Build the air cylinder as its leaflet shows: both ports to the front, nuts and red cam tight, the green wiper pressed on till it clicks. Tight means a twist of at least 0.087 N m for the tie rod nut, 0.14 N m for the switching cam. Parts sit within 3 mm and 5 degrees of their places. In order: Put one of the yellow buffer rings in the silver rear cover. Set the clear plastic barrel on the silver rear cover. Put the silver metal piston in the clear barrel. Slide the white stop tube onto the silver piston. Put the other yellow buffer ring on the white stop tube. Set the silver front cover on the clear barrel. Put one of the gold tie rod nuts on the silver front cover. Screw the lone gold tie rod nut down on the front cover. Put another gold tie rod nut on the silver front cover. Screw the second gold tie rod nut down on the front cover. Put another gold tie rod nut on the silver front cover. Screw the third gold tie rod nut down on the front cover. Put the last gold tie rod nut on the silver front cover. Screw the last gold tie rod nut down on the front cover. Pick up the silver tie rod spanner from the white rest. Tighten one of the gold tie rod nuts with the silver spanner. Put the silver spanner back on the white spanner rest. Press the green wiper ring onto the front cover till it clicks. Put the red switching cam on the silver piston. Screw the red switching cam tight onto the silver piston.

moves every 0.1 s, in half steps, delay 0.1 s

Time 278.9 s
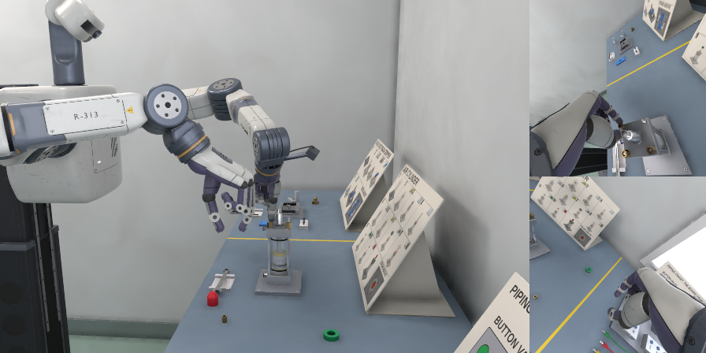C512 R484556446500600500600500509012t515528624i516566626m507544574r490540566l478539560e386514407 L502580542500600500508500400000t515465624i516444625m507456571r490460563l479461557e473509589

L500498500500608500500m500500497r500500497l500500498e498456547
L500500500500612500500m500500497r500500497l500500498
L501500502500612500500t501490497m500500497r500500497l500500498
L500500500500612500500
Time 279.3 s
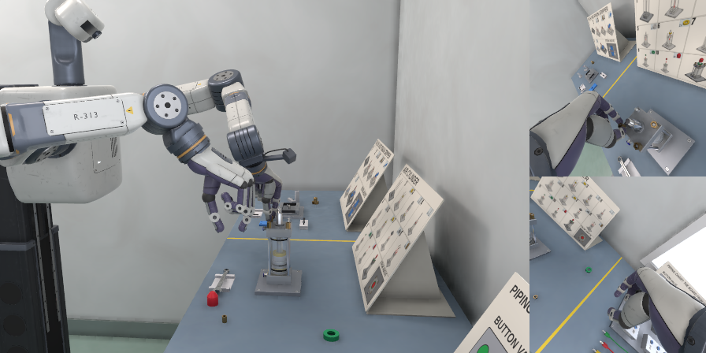C512 R484556445500600500600500509012t515528624i516566626m507544574r490540566l478539560e386514407 L502580542500600501442500419000t515464624i516444625m507456567r491460559l479461554e473502599

L500498500498614501500t501491497i502510496m500500497r499499498l500499498
L500498500498612501500
L500500500497612499500m500499498e485490601
L500498500499608498500t500490497i501511496r500499499l500499499
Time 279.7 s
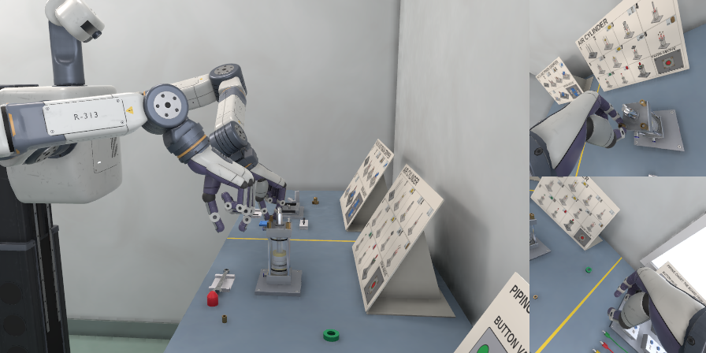C512 R484556445500600500600500509012t515528624i516566626m507544574r490540566l478539560e386514407 L502580542499600501402500480000t515464624i517444625m507456564r490459557l479460552e471499616

L499498498499586498500
L499498498500556500500t501490497r500498499l500499499
L500498500498528501500i502512496
L500498500
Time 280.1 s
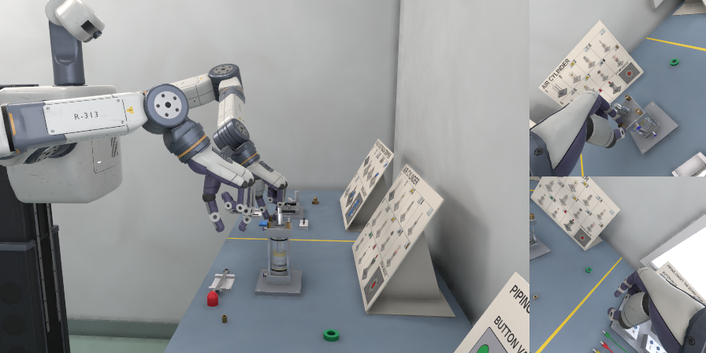C512 R484556446500600500600500509012t515528624i516566626m507544574r490540566l478539560e386514407 L502580542500600501405500531000t515464624i516443625m507455563r490458556l478458551e469499627

hold
hold
L500500500500496500500t500495499i501506498
L500500500500492500500t501500500i500499500e501492490
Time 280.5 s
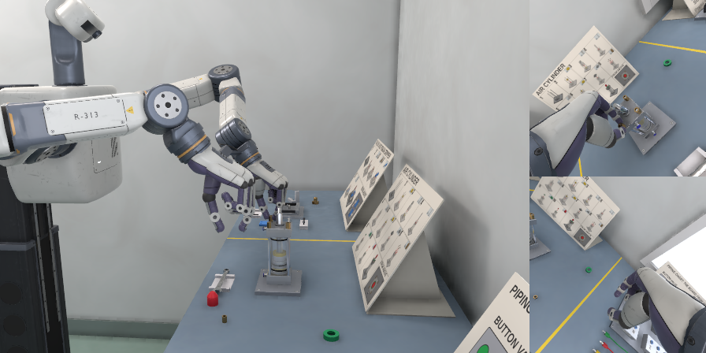C512 R484556445500600500600500509012t515528624i516566626m507544574r490540566l478539560e386514407 L502580542500600500406500533000t515464624i516444626m507455563r490457556l478458551e469499627

L499500498500482500500t500502500i500498500
L499500498500466500500t500504500i499496500
L501500497500436500500t500506500i499494500m500500502r500501502l500501501
L502500499500410500500t500504500m500500504r500503503l501503503e517504421
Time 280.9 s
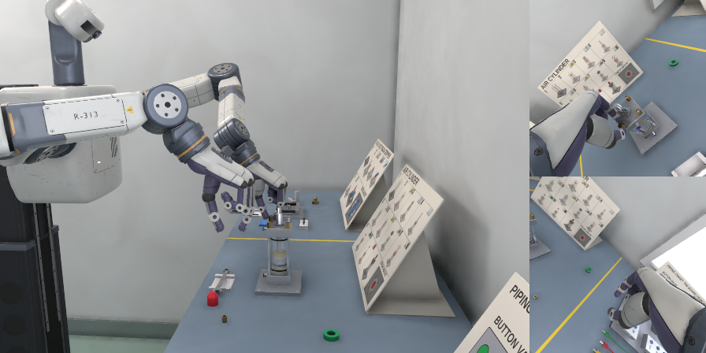C512 R484556445500600500600500509012t515528624i516566626m507544574r490540566l478539560e386514407 L502580542500600500402500518005t515467624i516440626m507455563r490457556l478458551e470499622

L502500499500394500500m500501504r500502506l501502505
L500500500503388501500m500503505r500501504e514512405
L498502501503386501500m499502505r500500503l500500502
L500500500503388501500r500500502l500500502e506526412
